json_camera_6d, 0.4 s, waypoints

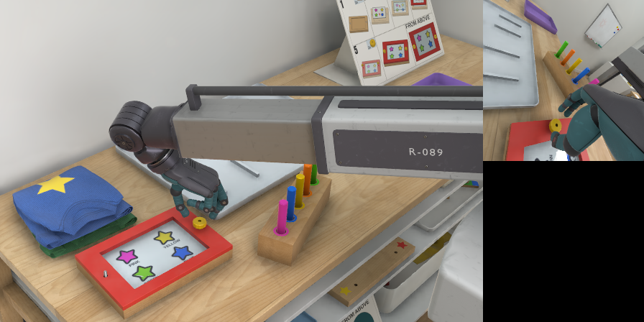R -82 96 1218, -3 82 56, 100 -1 7, 37, tips 15 21 122, 24 74 123, 6 73 123, -9 31 78, -18 32 70. Base. Camera 842, 3 -83 -56
{"arm": {"position": [-0.082, 0.096, 1.218], "rotation": [-0.064, -0.565, 0.823, 0.998, -0.013, 0.069], "gripper": 0.037, "thumb": [0.015, 0.021, 0.122], "index": [0.024, 0.074, 0.123], "middle": [0.006, 0.073, 0.123], "ring": [-0.009, 0.031, 0.078], "little": [-0.018, 0.032, 0.070]}, "base": [0.000, 0.000, 0.000]}

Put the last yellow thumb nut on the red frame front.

{"arm": {"position": [-0.069, 0.047, 1.258], "rotation": [-0.224, -0.625, 0.748, 0.966, -0.040, 0.256], "gripper": 0.038, "thumb": [0.015, 0.021, 0.122], "index": [0.024, 0.074, 0.123], "middle": [0.006, 0.073, 0.123], "ring": [-0.009, 0.031, 0.078], "little": [-0.018, 0.033, 0.070]}, "base": [0.000, 0.000, 0.000]}
